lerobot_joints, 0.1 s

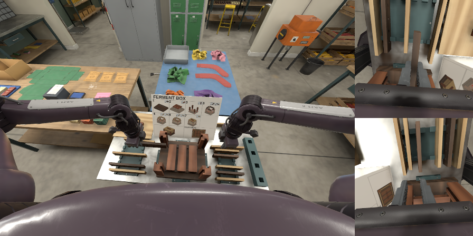R joints 91 60 -114 119 -69 -11 62, 373 -241 171, 0 1 -100, -100 7 0, 26. L joints 89 50 -114 117 -69 -11 61, 381 199 164, 0 1 -100, 100 -8 0, 11. Torso joints 884. Base. Head 0 55. Camera 128 -1 764, 57 0 -82, 0 -100 0
{"right_j1.pos": 90.5, "right_j2.pos": 59.8, "right_j3.pos": -113.9, "right_j4.pos": 119.4, "right_j5.pos": -68.7, "right_j6.pos": -11.0, "right_j7.pos": 61.8, "right_grip.pos": 23, "left_j1.pos": 89.4, "left_j2.pos": 50.0, "left_j3.pos": -113.6, "left_j4.pos": 116.9, "left_j5.pos": -68.9, "left_j6.pos": -11.4, "left_j7.pos": 60.6, "left_grip.pos": 10, "t1.pos": 884.0, "forward.pos": 0.0, "left.pos": 0.0, "turn_left.pos": 0.0, "pan.pos": 0.0, "tilt.pos": 55.1}

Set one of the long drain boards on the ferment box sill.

{"right_j1.pos": 87.3, "right_j2.pos": 65.9, "right_j3.pos": -118.6, "right_j4.pos": 117.4, "right_j5.pos": -62.2, "right_j6.pos": -15.0, "right_j7.pos": 52.4, "right_grip.pos": 20, "left_j1.pos": 91.5, "left_j2.pos": 39.8, "left_j3.pos": -110.4, "left_j4.pos": 116.9, "left_j5.pos": -72.4, "left_j6.pos": -7.7, "left_j7.pos": 71.4, "left_grip.pos": 0, "t1.pos": 885.5, "forward.pos": -0.1, "left.pos": -0.2, "turn_left.pos": 0.0, "pan.pos": 0.1, "tilt.pos": 55.1}
